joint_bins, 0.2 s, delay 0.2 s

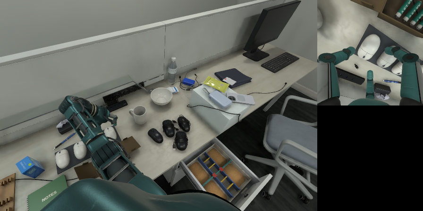R joints -85 49 59 -42 -111 -94, 192 520 835, 0 0 -100, -97 26 0, 83, tips 0 -50 152, 43 25 153, -43 25 152. Torso joints 579. Base. Head 41 49. Camera 89 51 1471, 49 43 -76, 66 -75 0

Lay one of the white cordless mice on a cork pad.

127 128 116 131 132 143 143 128 128 128 128 128 128 128 128 128 128 128 128 128 128 128
